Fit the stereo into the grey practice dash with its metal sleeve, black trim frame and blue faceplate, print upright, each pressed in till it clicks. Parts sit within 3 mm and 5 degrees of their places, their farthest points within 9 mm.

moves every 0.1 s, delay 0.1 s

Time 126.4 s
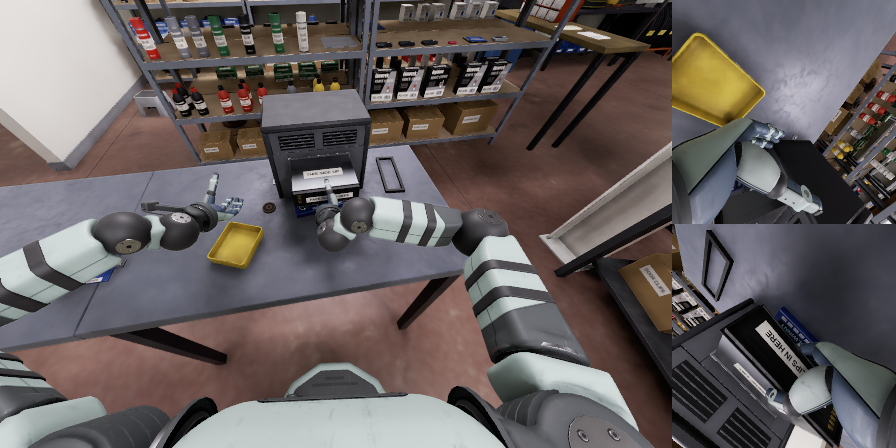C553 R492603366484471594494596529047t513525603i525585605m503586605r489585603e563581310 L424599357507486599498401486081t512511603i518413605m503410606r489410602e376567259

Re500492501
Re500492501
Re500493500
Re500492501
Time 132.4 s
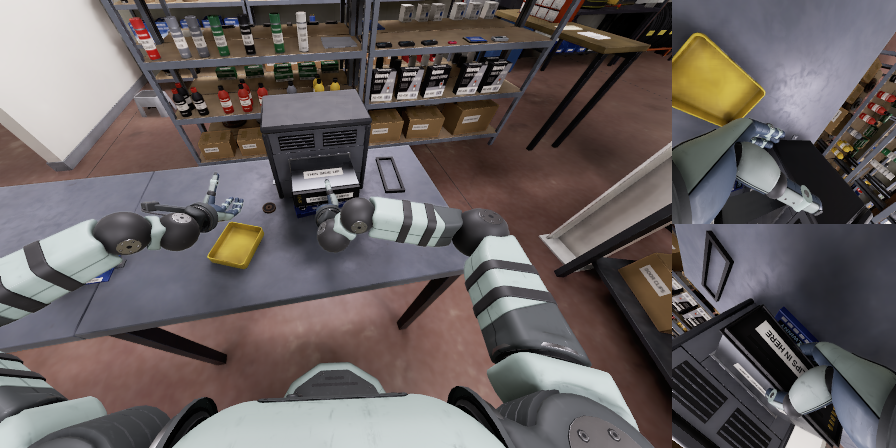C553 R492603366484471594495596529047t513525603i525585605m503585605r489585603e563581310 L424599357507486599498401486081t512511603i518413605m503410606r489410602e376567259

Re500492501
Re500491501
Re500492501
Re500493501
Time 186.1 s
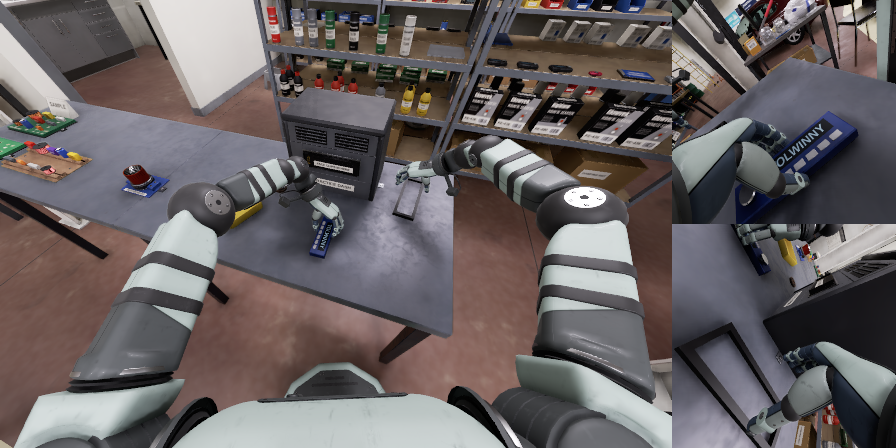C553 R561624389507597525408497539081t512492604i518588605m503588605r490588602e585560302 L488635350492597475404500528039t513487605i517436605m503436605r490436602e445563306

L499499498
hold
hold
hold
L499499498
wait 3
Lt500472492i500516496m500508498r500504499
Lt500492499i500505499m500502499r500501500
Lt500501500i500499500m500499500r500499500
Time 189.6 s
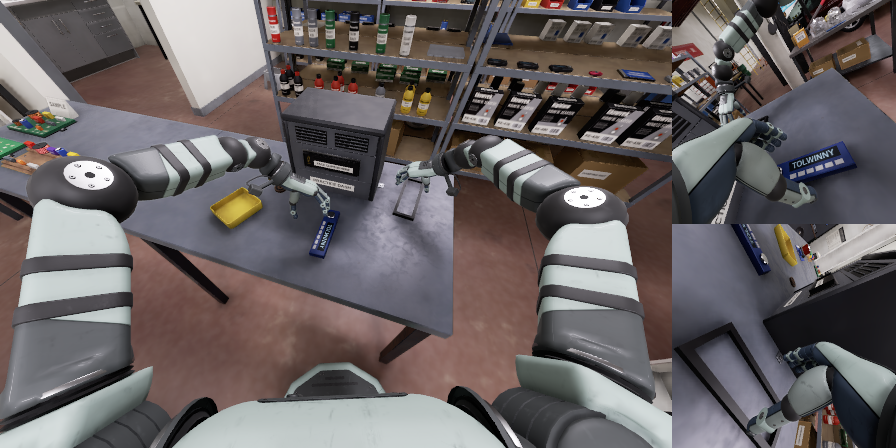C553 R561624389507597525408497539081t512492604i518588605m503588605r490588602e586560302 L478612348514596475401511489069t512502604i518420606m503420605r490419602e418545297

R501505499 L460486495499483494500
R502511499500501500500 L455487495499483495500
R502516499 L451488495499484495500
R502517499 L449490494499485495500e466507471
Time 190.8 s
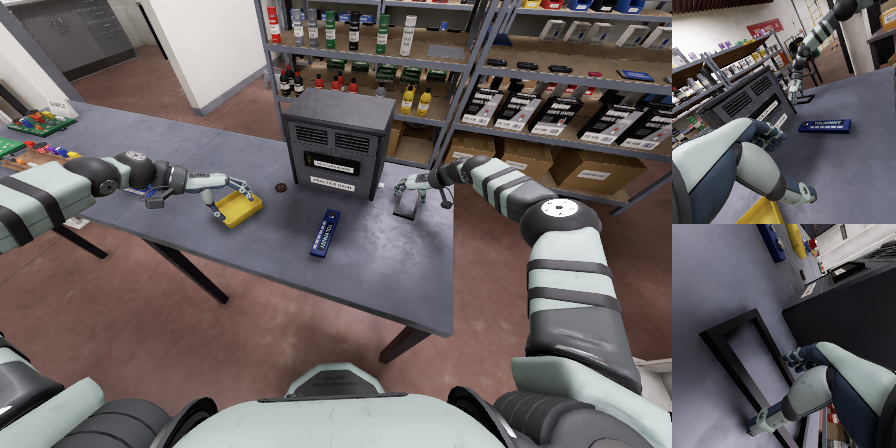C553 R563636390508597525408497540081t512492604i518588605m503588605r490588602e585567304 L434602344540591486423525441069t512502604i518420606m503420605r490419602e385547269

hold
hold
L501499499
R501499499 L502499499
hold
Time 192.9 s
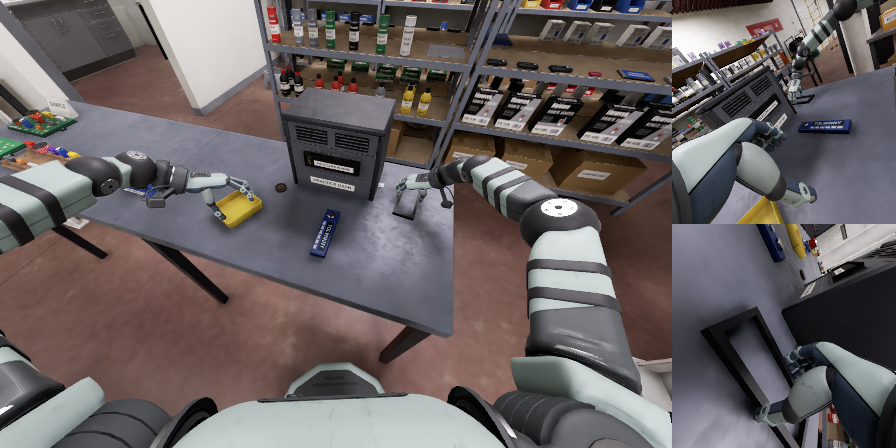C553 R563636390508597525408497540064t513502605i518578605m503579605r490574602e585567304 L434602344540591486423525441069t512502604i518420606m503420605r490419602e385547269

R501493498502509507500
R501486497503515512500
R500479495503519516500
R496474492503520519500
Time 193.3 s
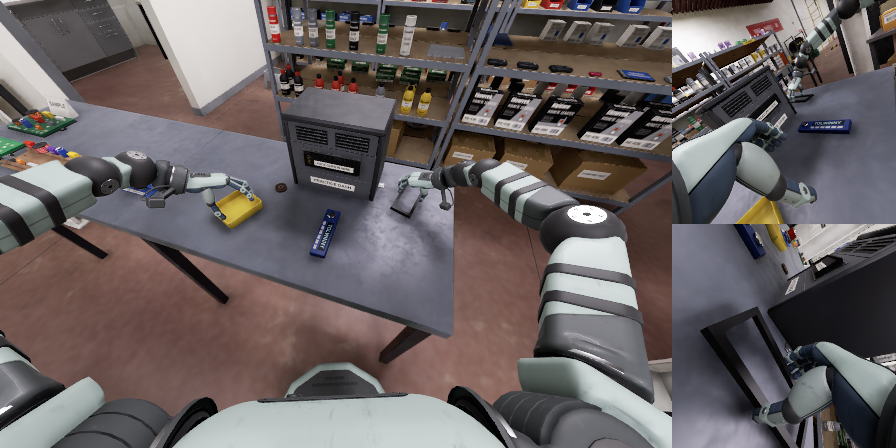C553 R563633389500596527417485553064t513502605i518578606m503578605r490574602e591567300 L434602344540591486423525441069t512502604i518420606m503420605r490419602e385547269

R491472487503521520500
R486471482502521521500
R483471479501521522500
R480473478501521522500
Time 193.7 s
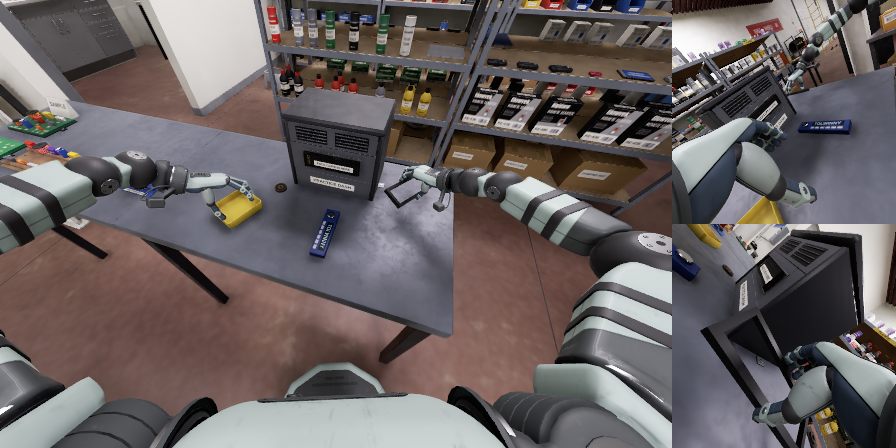C553 R557621384481592533446462575064t513502605i518578606m503578605r490574602e605568288 L434602345540591486423525441069t512502604i518420606m503420605r490419602e385547269

R479476477500520522500
R478480477500519523500e511509484
R477483477499519523500e508510489
R475485478499518524500
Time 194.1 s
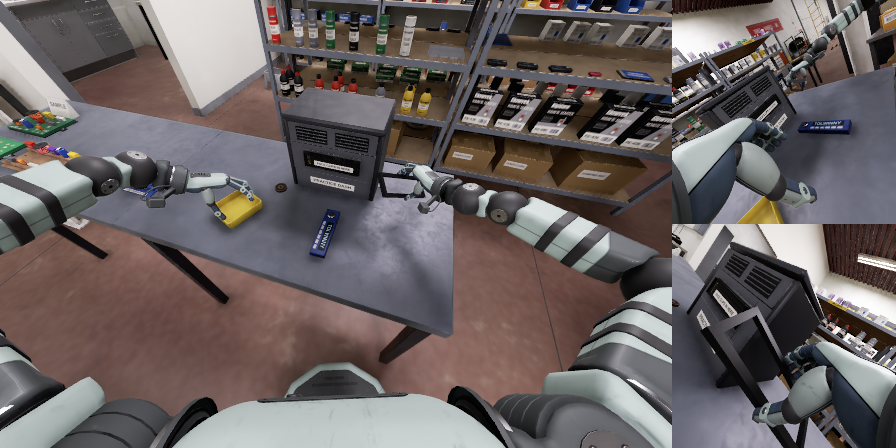C553 R548611375462582542486450585064t513502605i518578606m503578605r490574602e613571279 L434602345540591486423525441069t512502604i518420606m503420605r490419602e385547269

R472486480499517524500
R469487482498517524500
R465488485498516525500
R462489489498516526500
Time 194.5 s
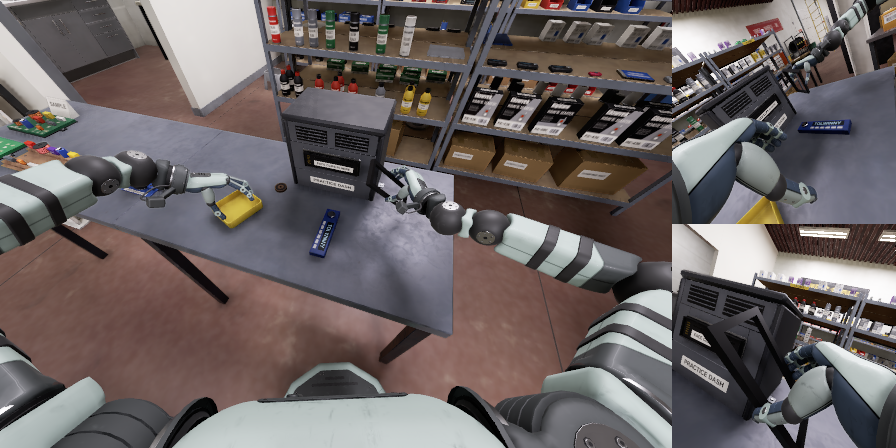C553 R534604367448567553526454585064t513502605i518578606m503578605r490574602e612574279 L434602345540591486423525441069t512502604i518420606m503420605r490419602e385547270

R463490493498515526500e475516528
R465492497498515526500
R467493501498515526500
R469493504498514526500
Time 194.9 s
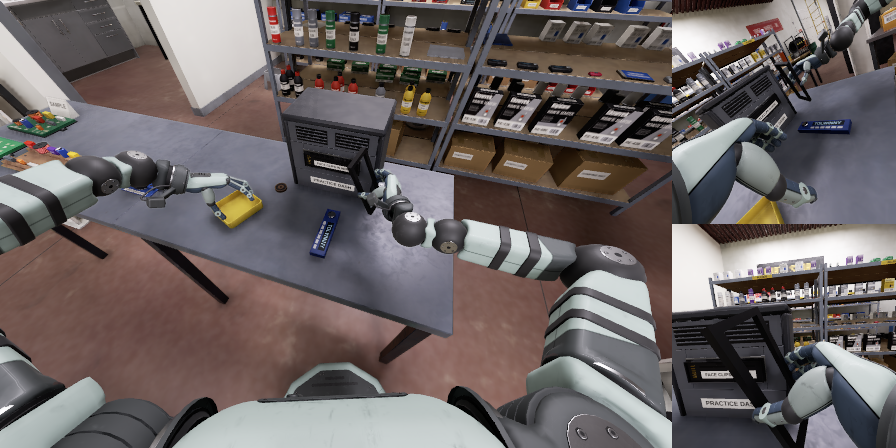C553 R518600365439546564559474576064t513502605i518578606m503578605r490574602e603580290 L434602345540591486423525441069t512502604i518420606m503420605r490419602e385547269

R471495506498514527500
R474497507498513527500
R475499508498512527500t501540493i499477499m501487499
R476501507498511528500
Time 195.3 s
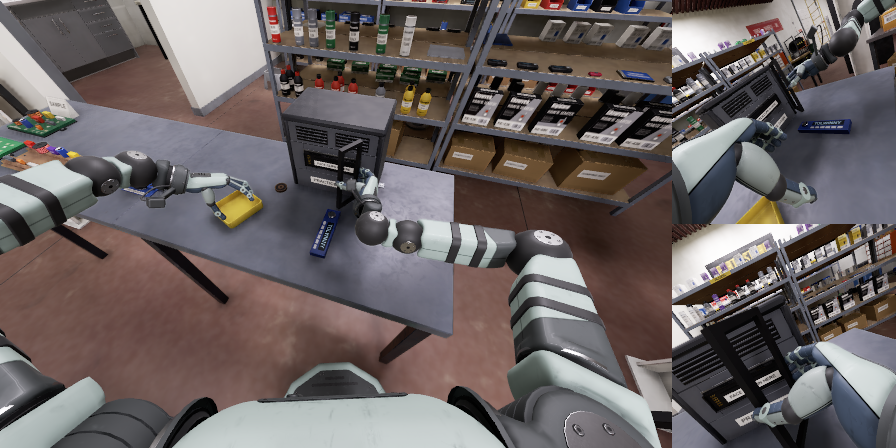C553 R506598369439523575578504562064t513502605i518578606m503578605r490574602e587585301 L434602345540591486423525441069t512502604i518420606m503420605r490419602e385547269

R477503506498510528500
R479506504497509528500
R480510503497509528500
R484515504496511527500
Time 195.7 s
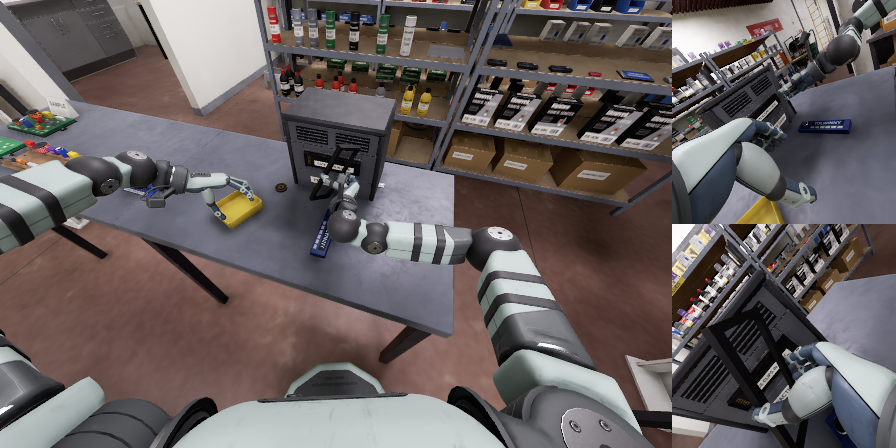C553 R496599372445502584577540550064t513502605i517578606m503578605r489574602e573589306 L434602345540591486423525441069t512502604i518420606m503420605r490419602e385547269

R487520504495512527500
R491520504495512527500
R493516504495513526500
R496509506495514526500
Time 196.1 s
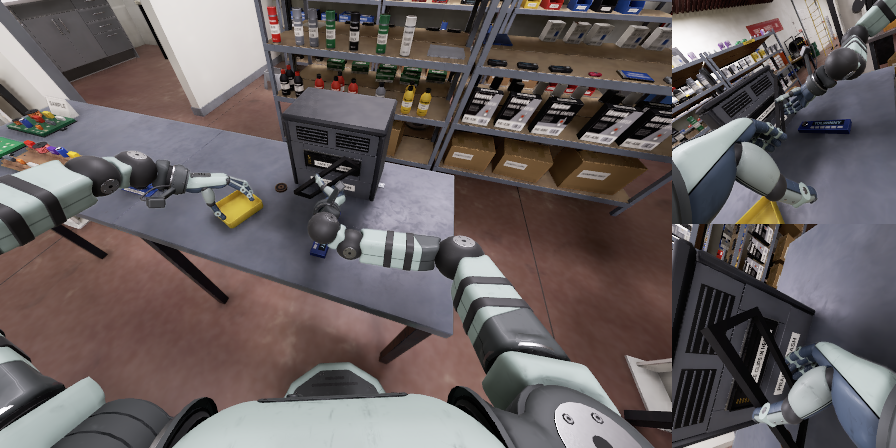C553 R491607374463489592562572533064t513502605i517578606m503578605r489574602e560597306 L434602345540591486423525441069t512502604i518420606m503420605r490419602e385547269

R498503507494515526500
R500498510493514525500t500539493r501494500
R501495512492514524500
R503494512492512523500
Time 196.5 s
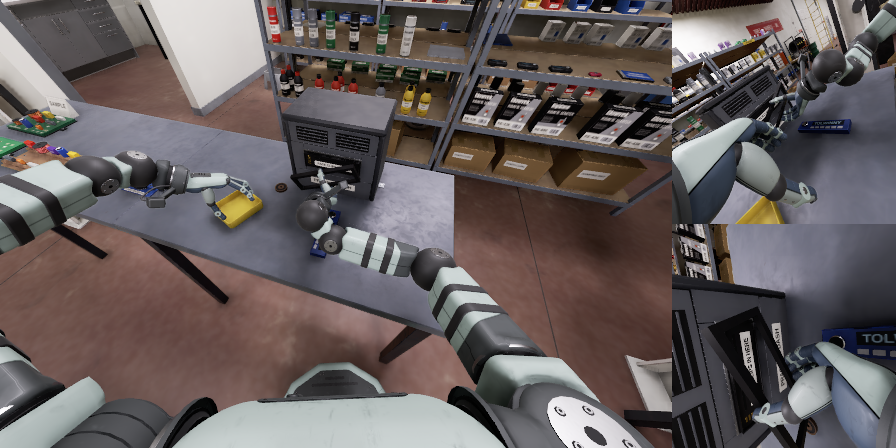C553 R491608379488489599535593514064t512502605i517578606m503578605r490574602e549605303 L435602345540591486423525441069t512502604i518420606m503420605r490419602e385547269

R504494512492510521500
R505496511493507518500
R504499508494505514500
R504499505496503509500
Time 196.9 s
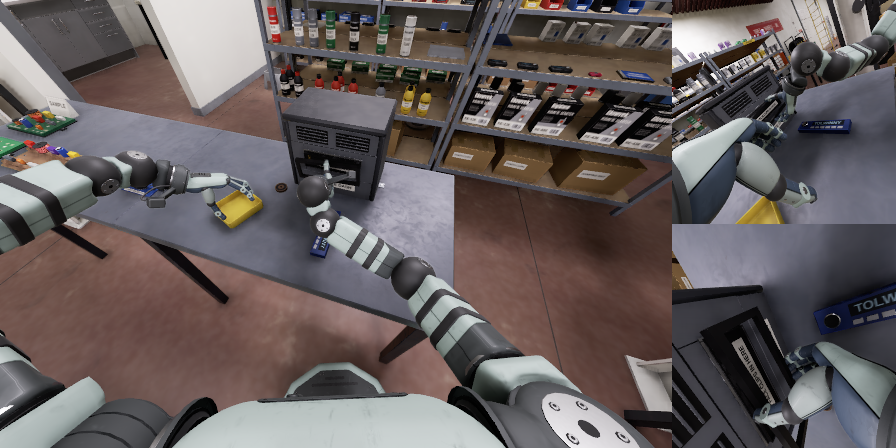C553 R492607384504500600507600500064t512502605i517578606m503578605r490574602e539608300 L435602345540591486423525441069t512502604i518420606m503420605r490419602e386547269

R502499502499502504500
hold
hold
hold
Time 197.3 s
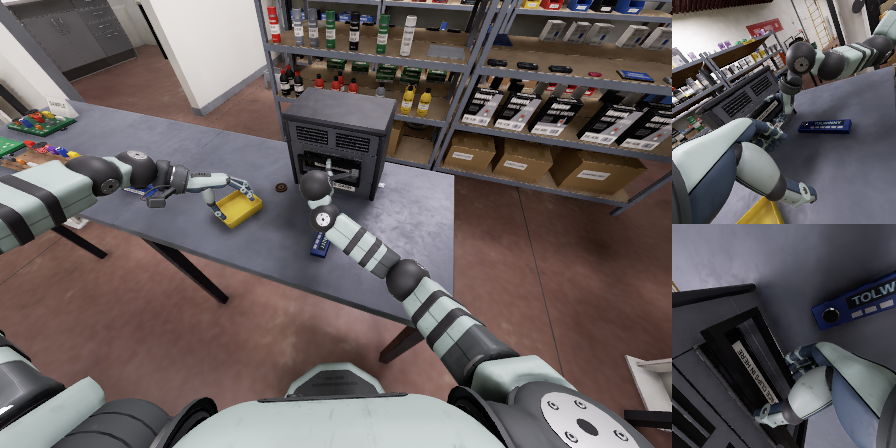C553 R493607385506503600501600497064t512502605i517578606m503578605r490574602e536609299 L435602345540591486423525441069t512502604i518420606m503420605r490419602e385547269

hold
hold
R502499499
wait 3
R502497500497498501500
R503496502493497502500
R503496503493497502500
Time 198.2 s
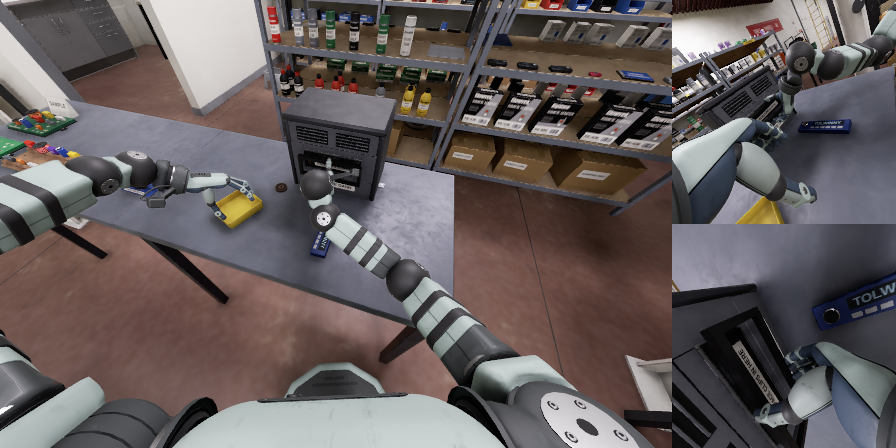C553 R493607386505504600501600496064t512502605i517578606m503578605r490574602e536609299 L435602345540591486423525441069t512502604i518420606m503420605r490419602e385547269

R503497503494497502500
R502498503495498502500
R502499503497498502500
R502498502498499501500
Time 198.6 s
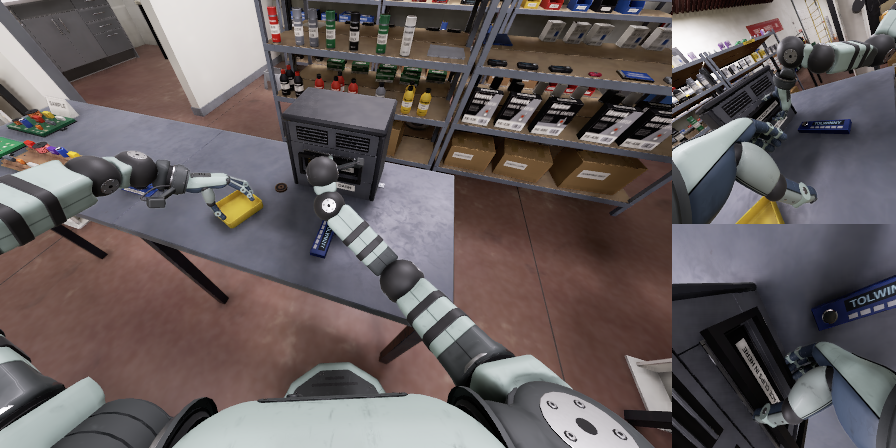C553 R493606388501514599499599486064t512502605i517578606m503578605r490574602e532608298 L435602345540591486423525441069t512502604i518420606m503420605r490419602e385547269

R503499502
R503498504t502539493i500477499r500494500
R503499506
R500499504
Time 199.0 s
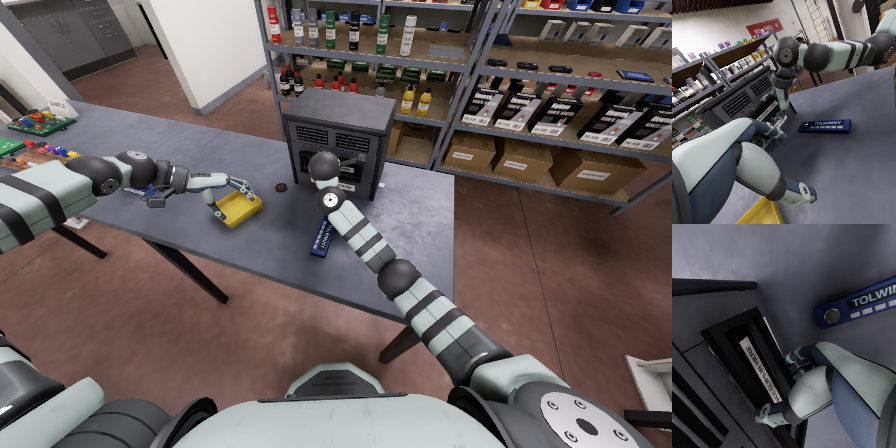C553 R494606389500516599498599484064t512502605i517578606m503578605r490574602e531607299 L435602345540591486423525441069t512502604i518420606m503420605r490419602e385547269

R498499502500501500500
R498500502500503500500
R501501502500504500500
R502503501501502500500
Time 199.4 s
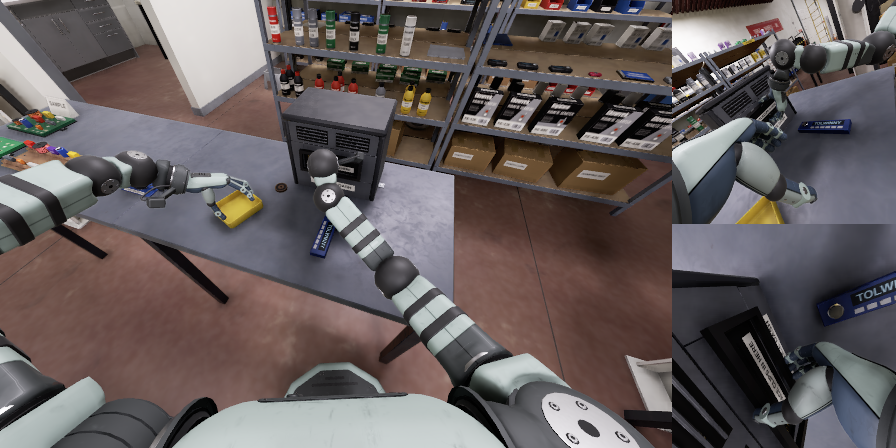C553 R493606392502516599498599484064t512502605i518578606m503578605r490574602e529605299 L435602345540591486423525441069t512502604i518420606m503420605r490419602e385547269

R502504500503501500500
R503503500507500498500
R503503501509500497500
R503501501508500498500
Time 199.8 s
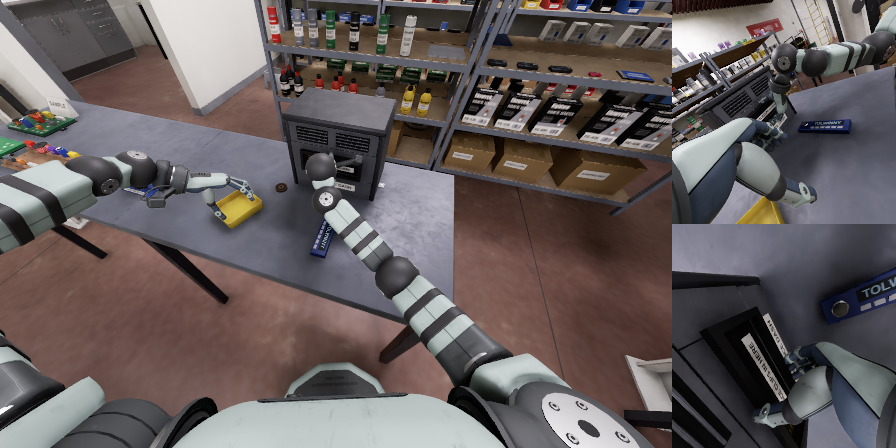C553 R494607392504511599499599489064t512501605i518578606m504578606r490574602e531606299 L435602345540591486423525441069t512502604i518420606m503420605r490419602e385547269

R503500501505500498500
hold
hold
hold
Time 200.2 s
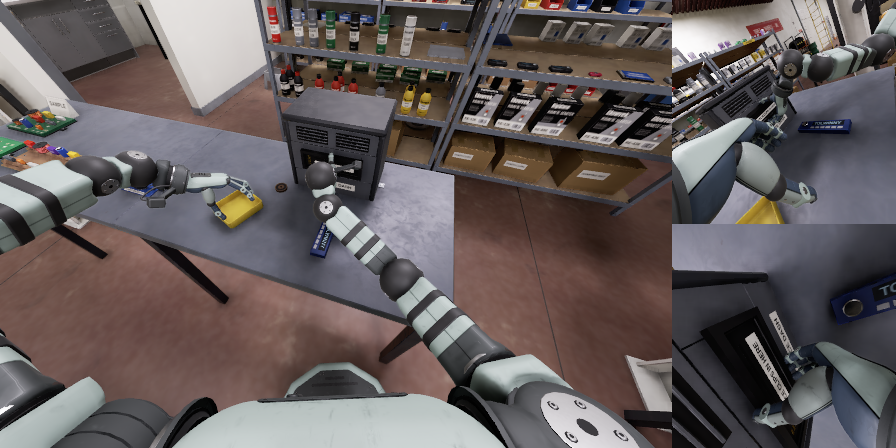C553 R494607393504503600502600497064t512501605i518578606m503578606r490574602e533608299 L435602345540591486423525441069t512502604i518420606m503420605r490419602e385547269

R503499504
R505499508500499501500
R505499510
R506499512
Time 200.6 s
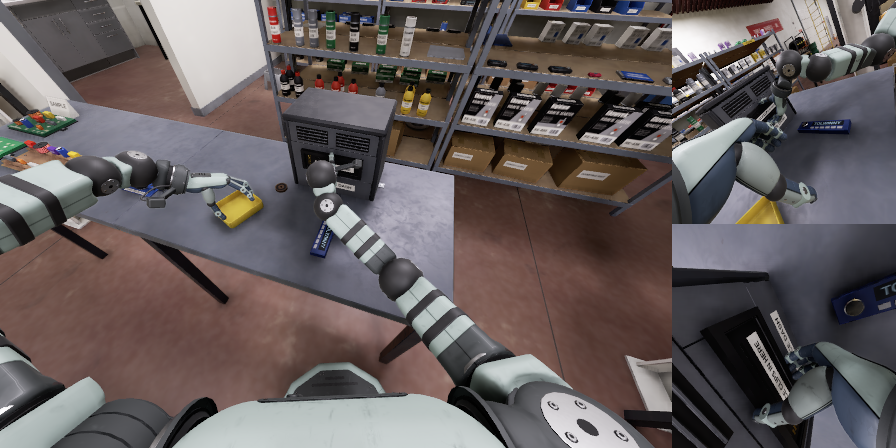C553 R494607395503504600501600496064t512501605i518578606m503578605r490574602e532608299 L435602345540591486423525441069t512502604i518420606m503420605r490419602e386547270

R507499514t503540493m500488499
R507499516501501500500
R507499516
hold
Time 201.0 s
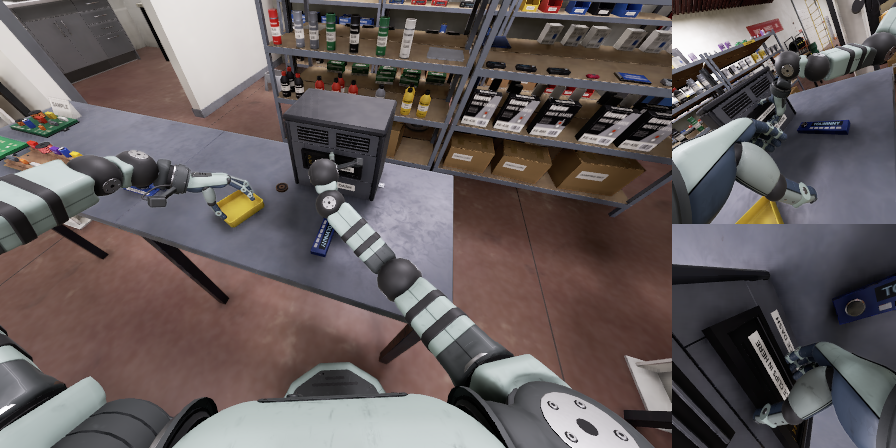C552 R495607397502504600501600496064t512502605i518578606m503578605r489574602e532608301 L435602346540591486423525441069t512502604i518420606m503420605r490419602e386547272

hold
R506499512500501500500t501521499i500489500m500494499r500497500
R504499507t501500500i500500501m500499500r500500501
R503499504500500500500t500499500i500501500m500500501r500501500
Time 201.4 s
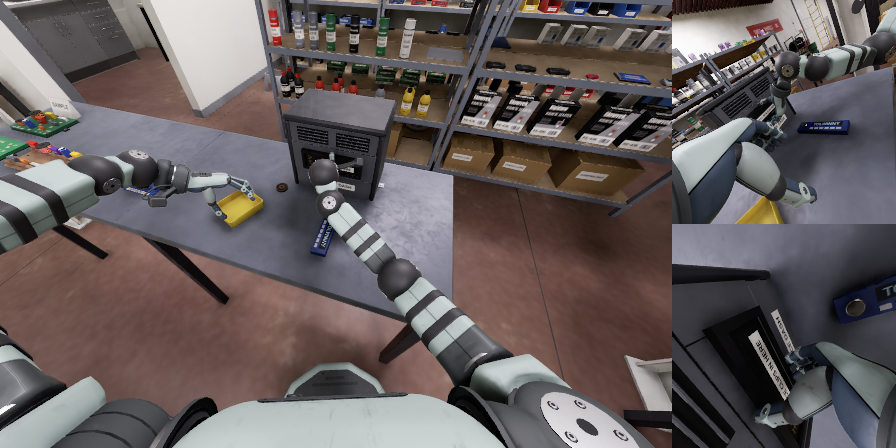C552 R495607397502504600501600496064t512502605i517578605m503579605r489574602e532608301 L435602346540591486423525441069t512502604i518420606m503420605r490419602e386547272

R502500501m500500501
R502499501t500500501m500501500r500502500
Ri500501500r500503500
Rt501496500i500503501m500505500r500508500
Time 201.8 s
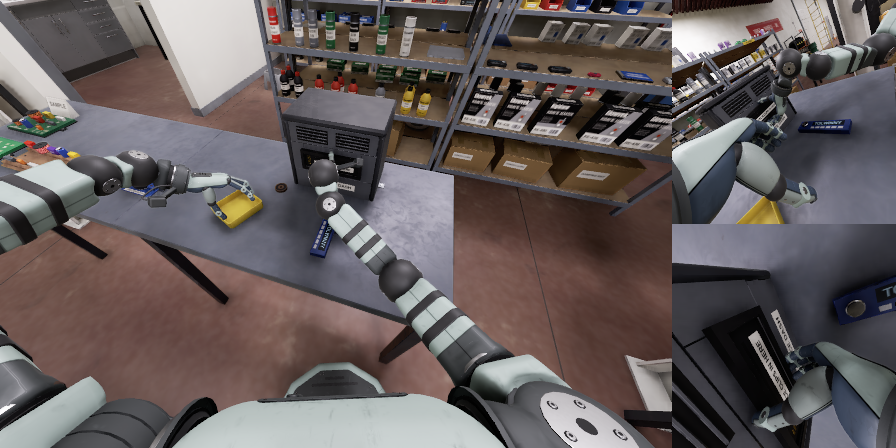C553 R494607395501504600501600496069t511499604i517580605m503580606r489574601e532608299 L435602345540591486423525441069t512502604i518420606m503420605r490419602e386547270

R502499500t502492499i500506500m500507500r500515500
R499499492t502491498i500506499
R497498483t502493498i500503499r500507500
R497498485t501498500r500501501
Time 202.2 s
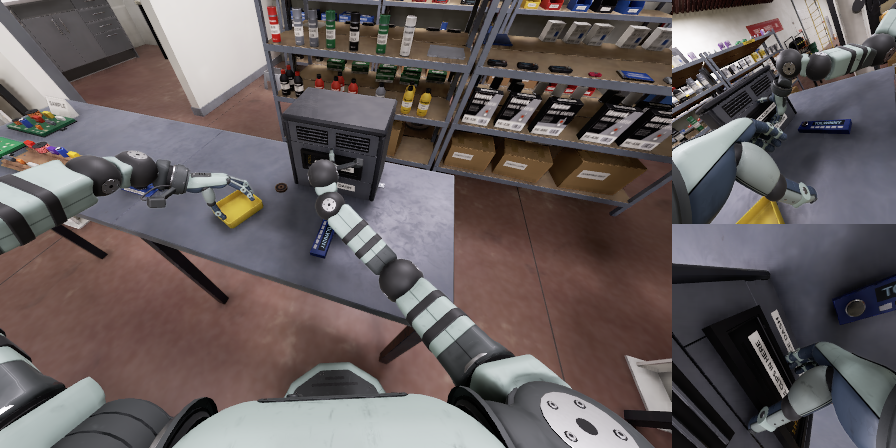C553 R494607393502504600501600496081t512492604i518586605m503586606r489587602e533608298 L435602345540591486423525441069t512502604i518420606m503420605r490419602e386547269

Rt500501501
R500499498r500499500
Rr500499500
Rt500504501i500497501m501499500r500499500
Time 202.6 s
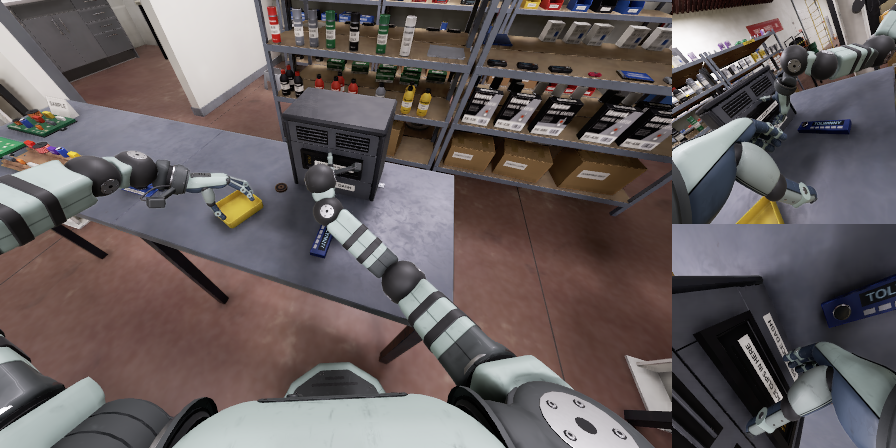C553 R493607390502504600501600496081t513491604i518587605m503587606r489588602e534609298 L435602345540591486423525441069t512502604i518420606m503420605r490419602e385547269

Rt500508501i500494501m501496500r500496500
R501499497501501500500t500510501i500491501m500492500r500492500
Rt500511500i500490500m500490500r500490500
R501499498500502501500t499510500i500491500m500489500r500490500
